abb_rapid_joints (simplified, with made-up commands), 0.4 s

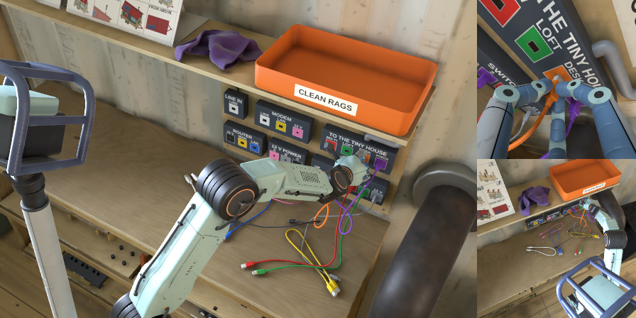R joints 25 28 91 120 24 -64, 707 -237 286, 92 -6 -39, 12 -90 42, 7, tips 0 -14 147, 6 3 144, -11 9 147. Torso joints 283. Base. Camera -358 -457 1298, 61 37 -70, 52 -86 0
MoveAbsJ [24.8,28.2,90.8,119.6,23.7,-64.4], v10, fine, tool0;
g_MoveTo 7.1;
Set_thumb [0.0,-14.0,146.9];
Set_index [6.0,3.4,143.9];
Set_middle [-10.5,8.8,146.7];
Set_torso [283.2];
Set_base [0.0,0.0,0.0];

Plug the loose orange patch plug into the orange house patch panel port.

MoveAbsJ [24.5,28.8,89.7,118.9,23.2,-63.6], v20, fine, tool0;
g_MoveTo 0.0;
Set_thumb [0.0,-2.3,141.1];
Set_index [0.2,0.2,140.9];
Set_middle [3.2,-1.3,137.9];
Set_base [0.1,0.0,0.0];
